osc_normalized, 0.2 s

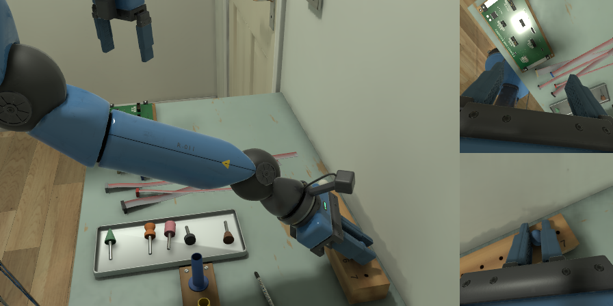R 464 -629 62, 42 -67 -61, -85 -53 0, 18. L 509 -60 235, 2 -1 -100, 15 -99 1, 94. Base. Camera -34 -754 596, 63 50 -59, 61 -79 0

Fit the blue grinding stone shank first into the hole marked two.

[0.002, -0.003, -0.001, 0.000, 0.000, 0.000, 1.00, 0.000, 0.000, 0.000, 0.000, 0.000, 0.000, -1.00, 0.000, 0.000, 0.000]
